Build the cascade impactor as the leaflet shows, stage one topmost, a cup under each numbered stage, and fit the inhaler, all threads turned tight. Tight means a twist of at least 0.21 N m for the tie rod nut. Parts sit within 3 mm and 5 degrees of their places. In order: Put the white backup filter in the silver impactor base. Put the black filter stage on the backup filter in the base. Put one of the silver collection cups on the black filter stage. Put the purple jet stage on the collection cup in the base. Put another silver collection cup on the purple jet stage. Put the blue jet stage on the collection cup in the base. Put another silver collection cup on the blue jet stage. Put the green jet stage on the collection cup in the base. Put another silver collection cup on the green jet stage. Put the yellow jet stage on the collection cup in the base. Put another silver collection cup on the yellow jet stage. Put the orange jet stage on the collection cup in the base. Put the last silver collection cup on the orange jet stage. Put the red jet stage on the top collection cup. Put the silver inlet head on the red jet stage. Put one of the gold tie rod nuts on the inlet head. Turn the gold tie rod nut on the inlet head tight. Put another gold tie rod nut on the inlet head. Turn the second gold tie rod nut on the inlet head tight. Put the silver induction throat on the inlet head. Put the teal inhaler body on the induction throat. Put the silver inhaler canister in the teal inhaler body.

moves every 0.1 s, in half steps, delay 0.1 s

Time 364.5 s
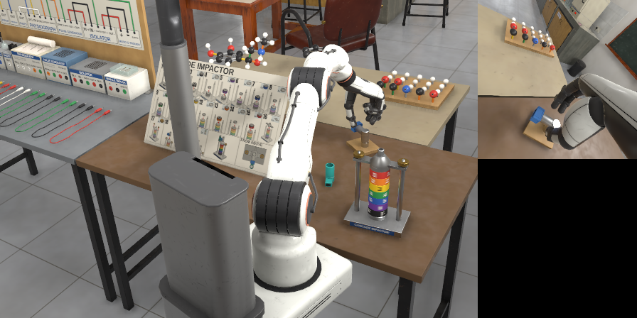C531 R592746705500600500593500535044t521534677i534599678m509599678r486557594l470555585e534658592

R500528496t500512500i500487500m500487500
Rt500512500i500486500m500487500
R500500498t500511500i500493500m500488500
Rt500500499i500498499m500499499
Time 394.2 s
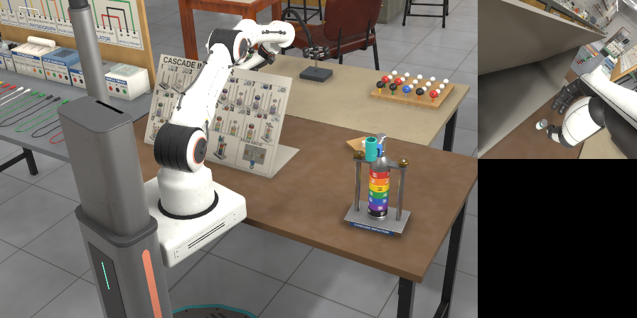C531 R491742750500600500402500518035t522538676i533594678m509595678r486557594l469556585e482652659

R500534498
R500510498
hold
hold
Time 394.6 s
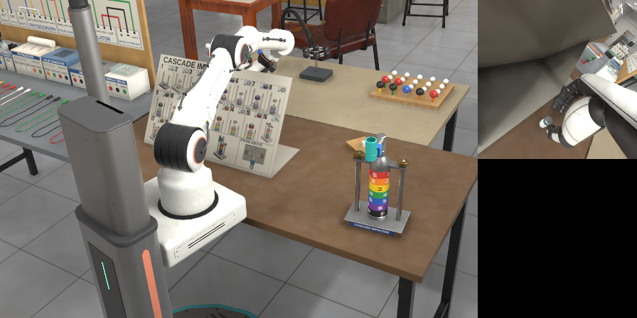C531 R491747750500600500401500516035t522538676i533594678m509595678r486557594l469556585e482655660

R500520496
R500542494500502498500t500502500i500498500m500498500
R500542494t500504500i500496500m500495500
R500520498i500496500
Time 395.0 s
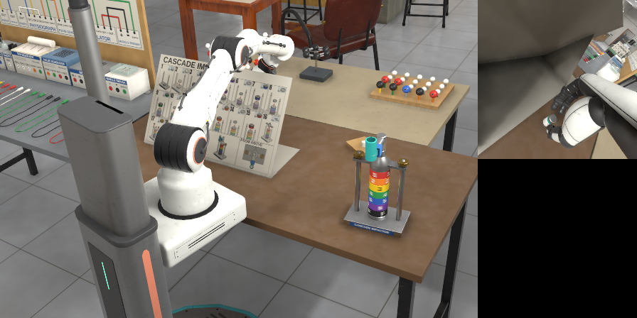C531 R491754750501600499401501517031t522540676i533593678m509593678r486557594l469556585e483657661

R500508498t500503500i500495500m500495500
Rt500503500i500495500m500495500
Ri500495500m500495500
Rt499503500i500495500m500495500
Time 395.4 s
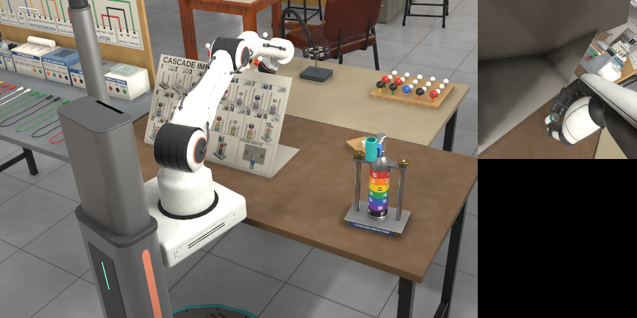C531 R491755750501600500401501517021t522544676i533586678m509586678r486557594l469556585e483657661

Rt499503500i500495500m500495500
Rt500503500i500495500m500495500
Rt500504500i500495500m500495500
Rt501500500i500499500m500499500
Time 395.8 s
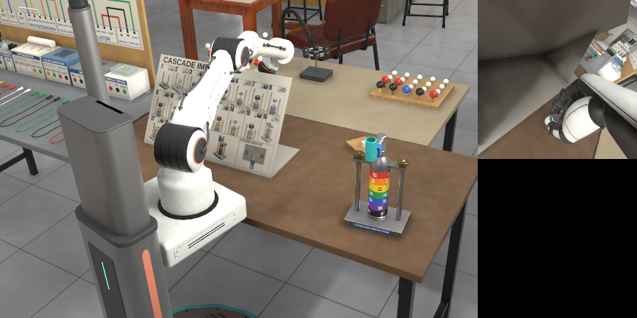C531 R491755750501600500401501517015t521545677i534582679m509581678r486557594l469556585e483657661

Rt501504499i500498499m500499499r500500498l501500499
Rt501506499r500500496l501500496
R500494496t500507499i500496499m500497499r500500496
R502474496i499496499r500500496l501501496
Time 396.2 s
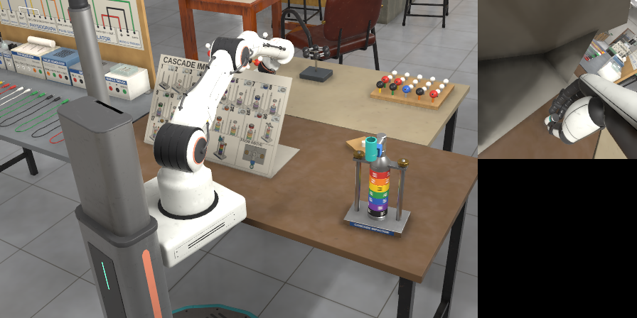C531 R491755750501600500401501517014t522546677i534582678m509581678r486557590l470556582e483657661

R508454495r500500496l501501496
R533442488r500500496
R562440478500504502500r500501496l500501497
R581442465500512502500
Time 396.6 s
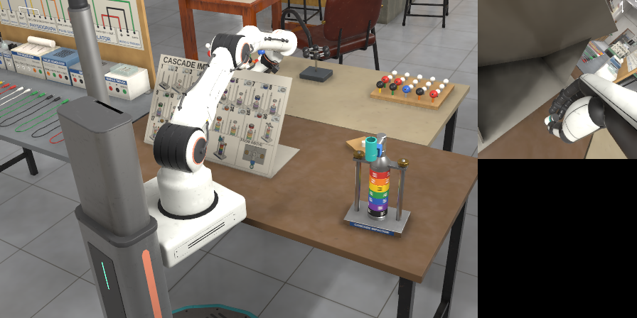C531 R498744748501600500402500518014t521546677i534582678m509581678r486557586l470557578e485653658

R587448454500520500500
R584458444500522500500r499502499l500500499
R587464436498524502500
R583470431498526502500
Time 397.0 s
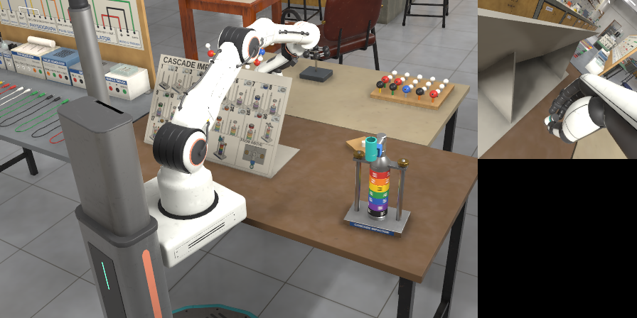C531 R519734735499600500407499536014t521546677i534582678m509581678r486559584l469557576e492644648

R581474427500528500500
R575476423500528500500
R575478421500528500500
R574482419500526500500
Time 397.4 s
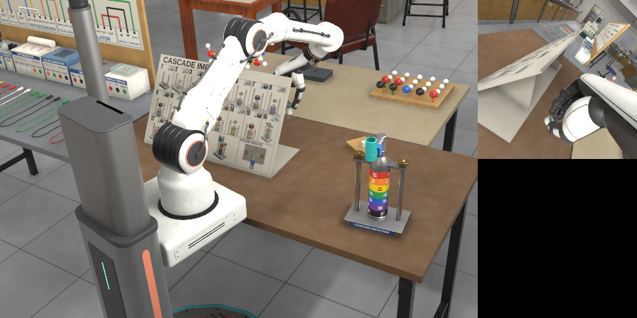C531 R534730720499600501416498553013t521546677i534582678m509580678r485559584l469557576e496635636

R572482417498526500500
R566480416498526500500
R562478414500526500500
R552474409500526500500
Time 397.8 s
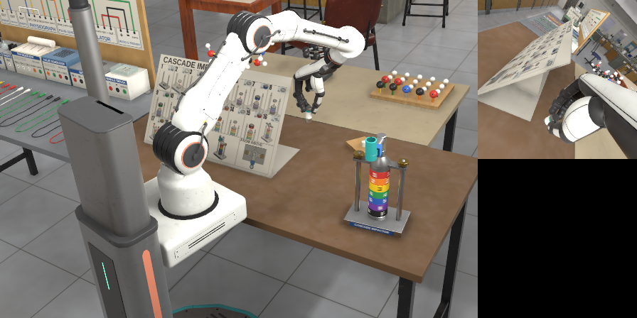C531 R549726702499600502428498570013t521546677i534582678m509580678r485559584l469557576e499627623

R542468405498528500500
R533462400498528500500
R525458399500526500500
R517454399500526500500
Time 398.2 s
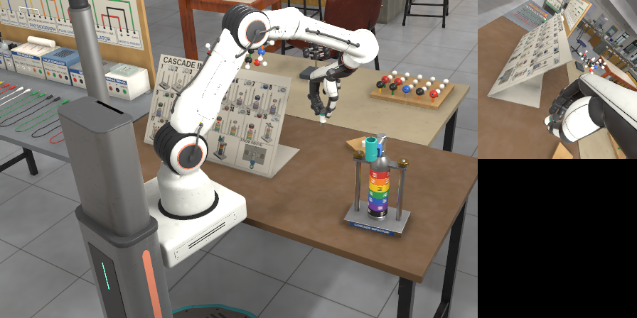C531 R557719681499600503445497583013t521546677i534582678m509580678r485559584l469557576e494618610

R513454399498526500500
R509454400498526500500
R505452400498528502500
R501452402498528502500
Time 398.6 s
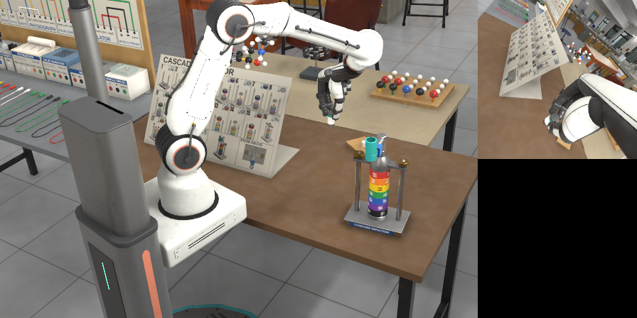C531 R559709659499600504463496593013t521546677i534582678m509580678r485559584l469557576e484610597

R501450400498526502500
R501450402498524502500
R503448400498526502500
R502450404498524502500
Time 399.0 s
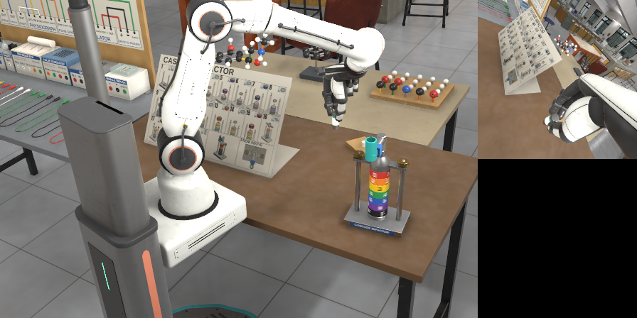C531 R560698637500600505483495599013t521546677i534582678m509580678r485559584l469557576e473605589

R500448404498524502500
R502450404498524500500
R504450404498524500500
R509448400498526502500
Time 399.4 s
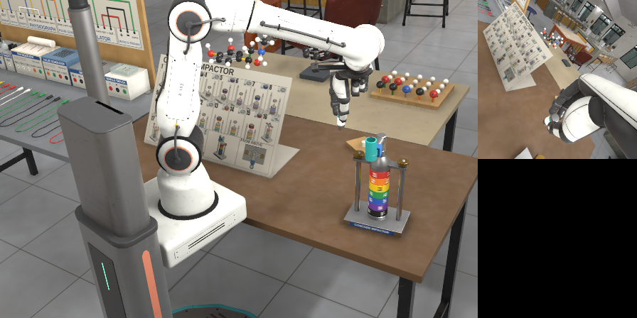C531 R560685612501600506505494600013t521546677i534582678m509580678r485559584l469557576e463602585

R513450403498526502500
R516452405498526502500
R521450403498528502500
R527450404498530502500
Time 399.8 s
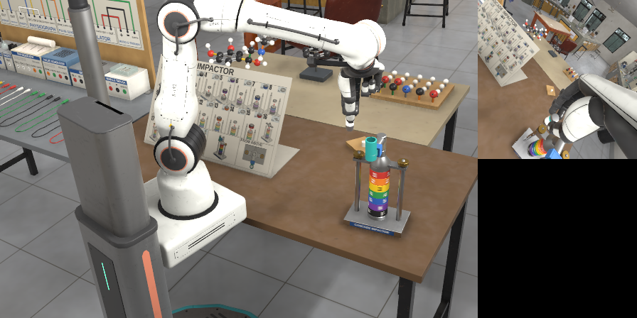C531 R564675591502600506526493596013t521546677i534582678m509580678r485559584l469557576e461602583

R530454408498532502500
R529464422498532500500
R526474436498528500500
R519496461498516500500
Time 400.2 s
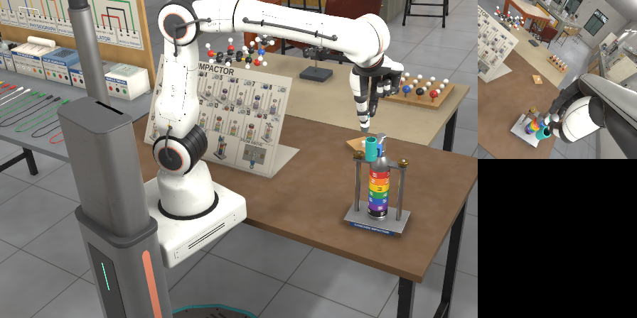C531 R569668576502600507545493589013t521546677i534582678m509580678r485559584l469557576e462603580

R513514483
R506516496
hold
hold
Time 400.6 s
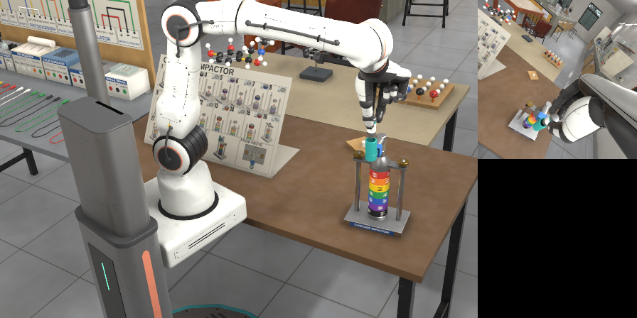C531 R571671574502600506547494588013t521546677i534582678m509580678r485559584l469557576e464603579

hold
hold
hold
R498500502
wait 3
R500504506496500500500
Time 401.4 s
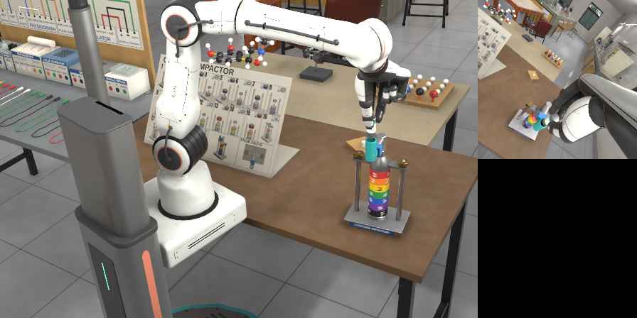C531 R571671574503600505547494588013t521546677i534582678m509580678r485559584l469557576e464603579

R499512510494500500500
R499516510t501506498m500498499
R500518504
R500522502
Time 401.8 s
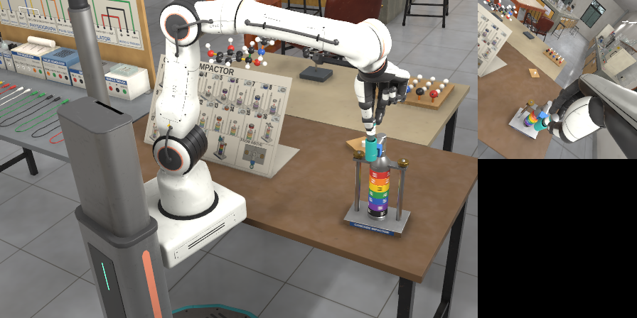C531 R572674575503600503547496588013t521546677i534582678m509581678r485559584l469557576e463603580

R500524502
R500524502
R500524502
R500520502
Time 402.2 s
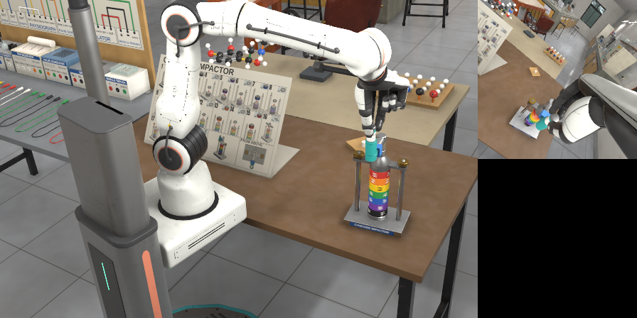C531 R572679576502600503547496588013t521546676i534582678m509581678r485559584l469557576e464603580

R500516502
R498512502
R498508502
hold
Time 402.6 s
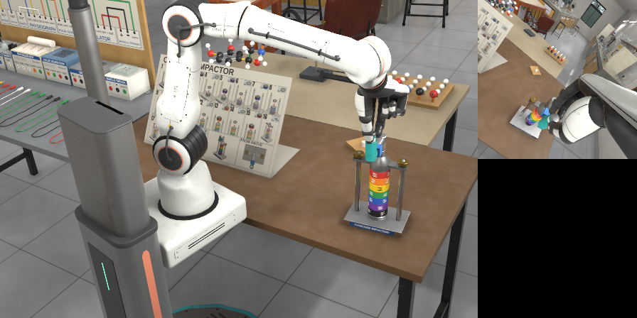C531 R572683576503600503547496588013t521546676i534582678m509581678r485559584l469557576e464603579

hold
Rt501504499i499497499m500499500
Rt500501500i500499500
Rt500499500i500501500m500501500
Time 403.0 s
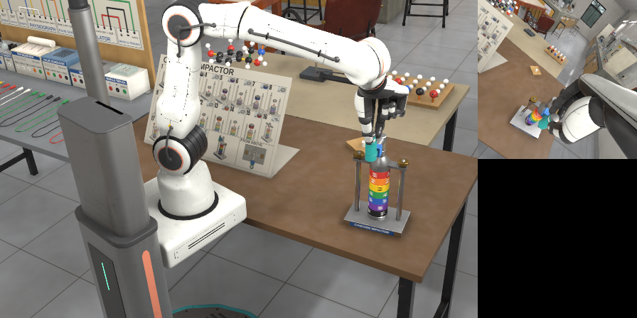C531 R572683576503600503547496588014t521546677i534582679m509581678r485559584l469557576e464603579

Rt500499500i500501500
Rt500498500i500502500m500503500
Rt500498500i500503500m500503500
Rt500495500i500507500m500508500r500499502l500500501
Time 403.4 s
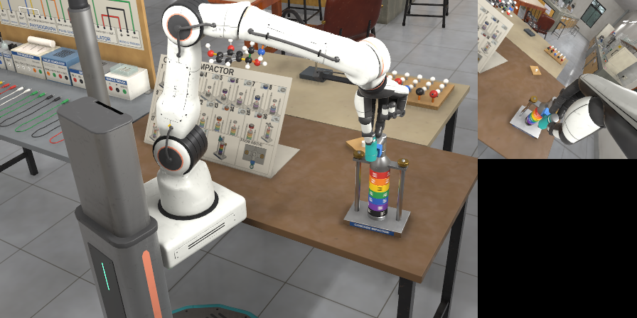C531 R572683576503600503547496588019t521543677i534584679m509583678r485559584l469557576e464603580

Ri500508500m500509500r500500503l500499502
Rt500499500i500505500m500507500r500500503
Rm500503500r500500503l501500502
R500494500r500500503l501500502
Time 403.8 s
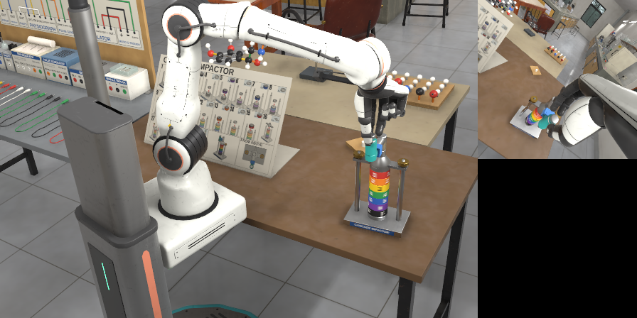C531 R572683576503600503547496588029t521541677i534591679m509592678r486559587l469557578e464603579

R500472500t500501500r500500503l501500502
R496448500r500500503l500500502
R491436489498500500500r500500503l500500502
R484436473498500502500t500498500i500502500m500502500l500500502
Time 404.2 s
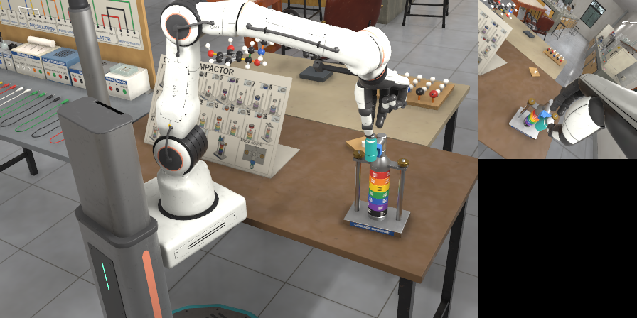C531 R571672574503600502547497588028t521542677i534591679m509592678r486559591l469557581e463603580

R473438454498500504500t500492500i500508500m500507500r500499502l501500502
R466440442496500504500t500489500i500511500m500510500l501500502
R470452446496500504500r500499501
R477466458t500496500r500499501l500499501
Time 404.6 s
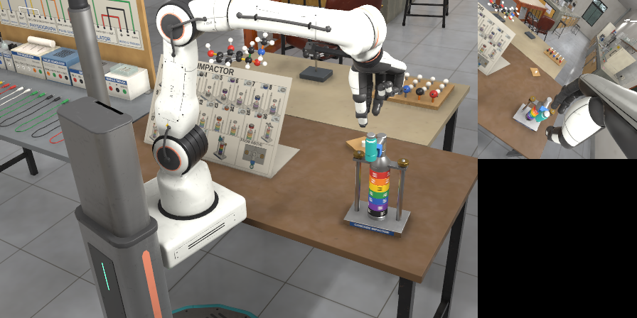C531 R565661564502600500547499588048t521532677i534601679m509601678r486558593l470556583e461602579

R487484479l500499501
R494496494500500504500
Rl501500501
hold
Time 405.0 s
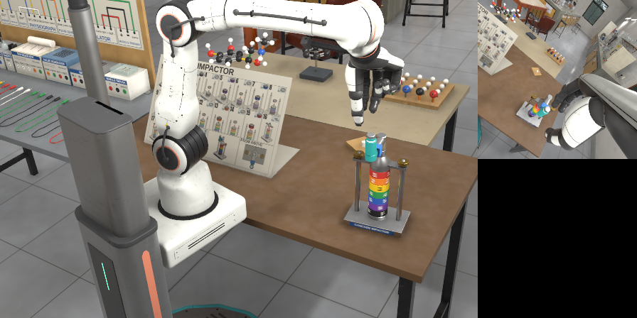C531 R563659561500600500547500588050t521531677i534602679m509602678r486557594l470556584e462603578

hold
hold
hold
hold
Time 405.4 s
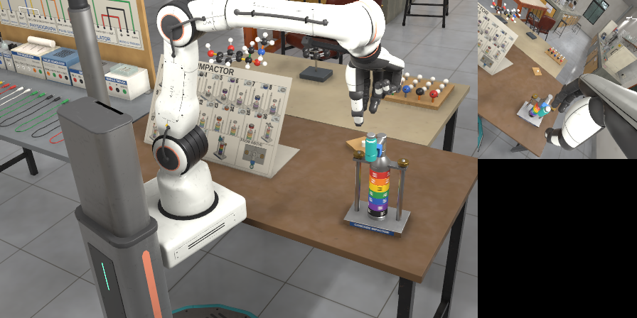C531 R563659561500600500547500588050t521531677i534602679m509602678r486557594l470556585e462603578

hold
hold
hold
hold
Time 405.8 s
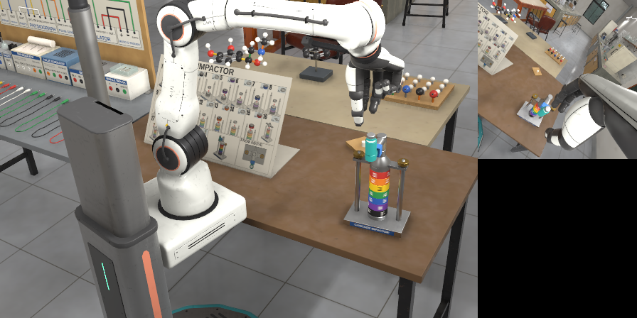C531 R563659561500600500547500588050t521531677i534602679m509602678r486557594l470556585e462603578

done
